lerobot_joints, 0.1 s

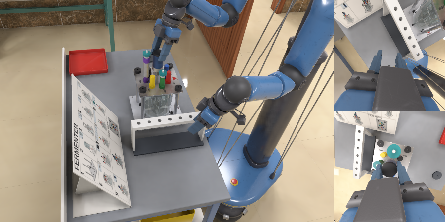R joints -25 19 106 -1 -105 3, 542 -3 306, 32 13 -94, 38 -93 0, 41. L joints 24 2 111 23 -101 -57, 480 298 228, 32 -28 -90, -65 -76 0, 40. Torso joints 834. Base. Camera 778 896 959, -21 -66 -72, -97 24 7
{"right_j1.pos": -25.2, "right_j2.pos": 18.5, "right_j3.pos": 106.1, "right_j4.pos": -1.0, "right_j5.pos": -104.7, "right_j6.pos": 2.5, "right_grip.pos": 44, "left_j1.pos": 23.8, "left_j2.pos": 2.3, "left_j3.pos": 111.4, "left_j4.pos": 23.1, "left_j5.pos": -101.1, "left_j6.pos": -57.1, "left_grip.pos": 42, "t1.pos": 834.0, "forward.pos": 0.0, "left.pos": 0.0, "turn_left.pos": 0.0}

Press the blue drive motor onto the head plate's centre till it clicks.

{"right_j1.pos": -25.2, "right_j2.pos": 18.5, "right_j3.pos": 106.5, "right_j4.pos": -1.1, "right_j5.pos": -105.0, "right_j6.pos": 2.6, "right_grip.pos": 2, "left_j1.pos": 23.8, "left_j2.pos": 2.2, "left_j3.pos": 111.4, "left_j4.pos": 23.1, "left_j5.pos": -101.1, "left_j6.pos": -57.1, "left_grip.pos": 42, "t1.pos": 834.2, "forward.pos": 0.0, "left.pos": 0.1, "turn_left.pos": 0.0}
